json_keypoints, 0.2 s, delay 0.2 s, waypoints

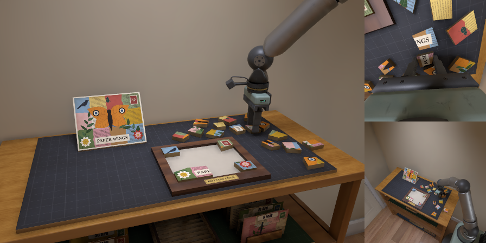R 435 -271 35, 0 0 -100, -17 -99 0, 41. Base. Camera 942 545 449, -28 -87 -40, -95 30 1
{"arm": {"points": [435.3, -271.0, 154.7, 440.0, -240.9, 34.6, 429.5, -301.3, 34.7]}, "base": [0.0, 0.0, 0.000]}

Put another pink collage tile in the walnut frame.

{"arm": {"points": [451.2, -257.0, 185.1, 456.2, -227.6, 65.3, 446.1, -285.3, 65.0]}, "base": [0.0, 0.4, 0.000]}
